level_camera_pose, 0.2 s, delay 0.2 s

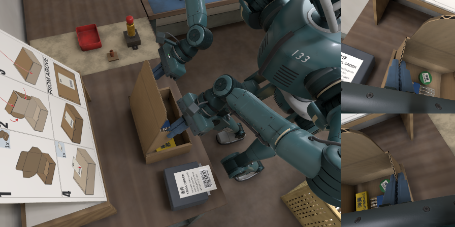R -39 669 499, -69 70 -19, -24 3 97, 2. L 27 666 303, -66 70 -27, -41 -4 91, 2. Base. Camera 1591, 3 88 48, 100 -4 0
R490667375431570481476503597002 L507666326434570473459496591002 B500500500

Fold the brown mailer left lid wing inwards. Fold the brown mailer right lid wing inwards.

R497675377413542474473504596001 L514675328415540467462495592000
